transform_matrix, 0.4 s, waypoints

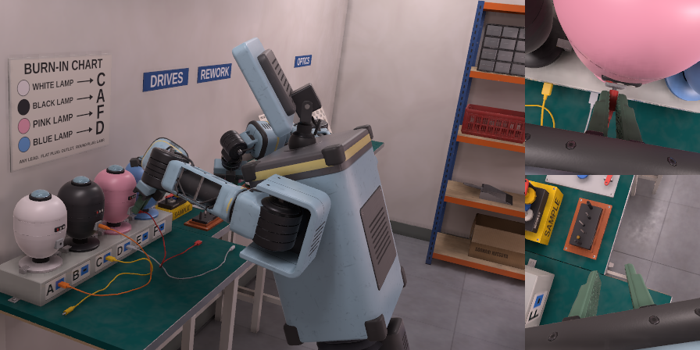R 455 -382 184, 21 -40 -89, -88 -47 0, 34. L 623 -85 160, 49 -1 -87, -2 -100 0, 10. Base. Camera -322 1352 807, 34 -90 -28, -92 -38 10
right matrix: 0.418 -0.883 0.212 0.455 -0.786 -0.468 -0.403 -0.382 0.456 0.001 -0.890 0.184; gripper: 0.034
left matrix: 0.874 -0.018 0.486 0.623 -0.018 -1.000 -0.005 -0.085 0.486 -0.004 -0.874 0.160; gripper: 0.010
base: 0.000 0.000 0.000

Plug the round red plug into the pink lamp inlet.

right matrix: 0.419 -0.883 0.211 0.457 -0.786 -0.469 -0.403 -0.383 0.454 0.003 -0.891 0.183
left matrix: 0.865 -0.018 0.502 0.634 -0.016 -1.000 -0.008 -0.085 0.502 -0.001 -0.865 0.159; gripper: 0.000
